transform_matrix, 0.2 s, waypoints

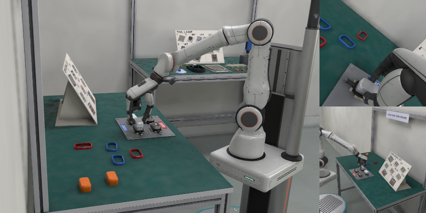R 364 -383 860, -1 -2 -100, 88 -47 0, 14, tips 23 42 176, 23 90 178, 9 64 89, -14 61 79, -31 59 72. Base. Camera 1451 838 1459, -67 -67 -31, -72 70 4
matrix: 0.474 0.880 -0.006 0.364 0.880 -0.474 -0.020 -0.383 -0.020 0.004 -1.000 0.860; gripper: 0.014; thumb: 0.023 0.042 0.176; index: 0.023 0.090 0.178; middle: 0.009 0.064 0.089; ring: -0.014 0.061 0.079; little: -0.031 0.059 0.072
base: 0.000 0.000 0.000

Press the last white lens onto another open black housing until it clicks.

matrix: 0.474 0.881 -0.006 0.365 0.880 -0.474 -0.021 -0.382 -0.021 0.004 -1.000 0.843; gripper: 0.000; thumb: 0.028 0.083 0.160; index: 0.029 0.049 0.160; middle: 0.009 0.064 0.090; ring: -0.015 0.061 0.079; little: -0.030 0.059 0.072
base: 0.000 0.001 0.000
